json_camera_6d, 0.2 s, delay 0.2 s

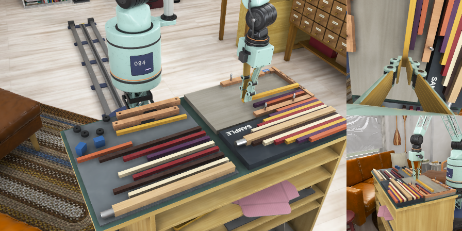R 305 -85 1488, -3 80 60, 44 55 -71, 14. Camera 927, 0 -79 -61
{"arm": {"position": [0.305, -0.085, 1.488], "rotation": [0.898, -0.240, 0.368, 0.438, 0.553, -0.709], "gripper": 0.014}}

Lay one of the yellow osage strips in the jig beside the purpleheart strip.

{"arm": {"position": [0.310, -0.083, 1.491], "rotation": [0.899, -0.257, 0.355, 0.438, 0.551, -0.710], "gripper": 0.008}}
